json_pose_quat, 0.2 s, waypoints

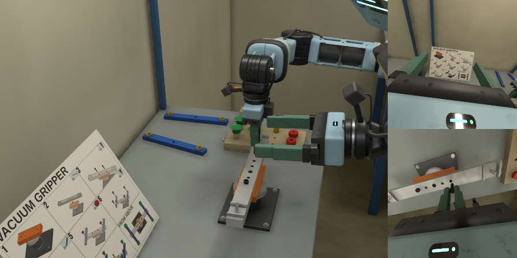R 498 -43 185, 0 0 -100, -20 -98 0, 11. L 472 370 437, 99 -15 -8, -16 -98 -9, 110. Base. Camera 487 1050 825, 14 -86 -48, -99 -14 -5
{"right": {"position": [0.498, -0.043, 0.185], "rotation": [0.002, 0.995, -0.099, -0.002], "gripper": 0.011}, "left": {"position": [0.472, 0.370, 0.437], "rotation": [0.021, 0.728, -0.091, 0.679], "gripper": 0.110}, "base": [0.000, 0.000, 0.000]}

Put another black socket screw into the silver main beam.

{"right": {"position": [0.499, -0.040, 0.177], "rotation": [0.001, 0.996, -0.086, 0.001], "gripper": 0.000}, "left": {"rotation": [0.021, 0.728, -0.092, 0.679]}}
